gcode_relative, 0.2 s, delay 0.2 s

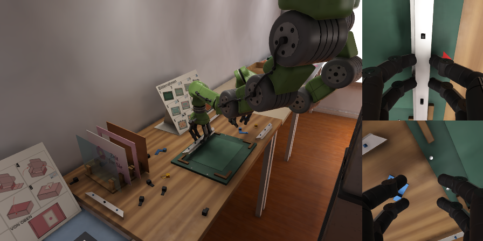R 406 -299 92, 0 0 -100, 48 88 0, 40, tips 18 -28 147, 18 28 147, -18 28 147, -18 -28 147. L 520 -98 58, -4 0 -100, 100 0 -4, 14, tips 18 15 146, 18 -15 146, -18 -15 146, -18 15 146. Base. Camera -10 782 668, 53 -72 -44, -82 -58 -3

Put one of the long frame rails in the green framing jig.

T1 G91 G1 X0.0 Y0.0 Z0.0 A0.0 B0.0 C0.0 S39.9
T2 G91 G1 X-0.1 Y1.1 Z-3.0 A0.5 B-0.2 C0.0 S0.0
